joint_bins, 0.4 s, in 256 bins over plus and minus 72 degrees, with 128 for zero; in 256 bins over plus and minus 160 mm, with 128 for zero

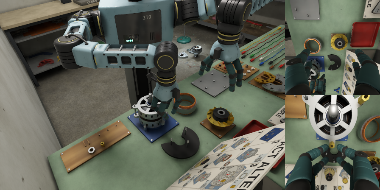R joints 93 6 -91 80 -87 90 131, 459 47 130, 0 0 -100, -54 84 0, 19, tips 19 -17 131, 19 18 131, -19 17 131, -19 -17 131. L joints 127 59 -113 114 -70 91 80, 423 241 220, 0 0 -100, 87 49 0, 110, tips 19 63 131, 19 -63 131, -19 -63 131, -19 63 132. Torso joints 701. Base. Camera 917 -51 611, -76 3 -65, 11 99 -9

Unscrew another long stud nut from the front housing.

128 128 128 128 128 128 128 21 128 127 128 128 125 128 128 126 128 128 131 128 128 128 128 128 128 128 128 251 128 128 128 128 128 128 128 128 128 128 128 128 128 128 128 128
